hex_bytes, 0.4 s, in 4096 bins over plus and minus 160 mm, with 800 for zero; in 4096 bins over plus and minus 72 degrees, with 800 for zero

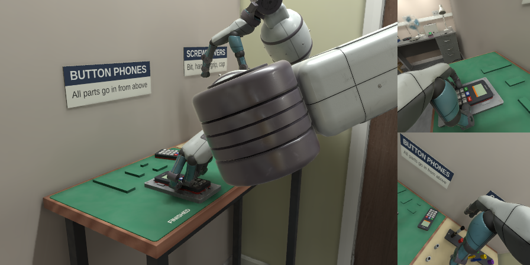R 83 86 1081, 0 100 0, -87 0 49, 119, tips 21 -14 152, 30 130 154, 6 130 155. L -32 330 764, -29 93 21, 55 -1 83, 32, tips 27 -22 135, 25 -94 135, 9 -56 79. Camera 1146, 0 25 97, 100 1 0

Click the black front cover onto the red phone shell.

8017FF80080080080000080080080080080080080080080085880971A800800800DB6800800800800800800800800800
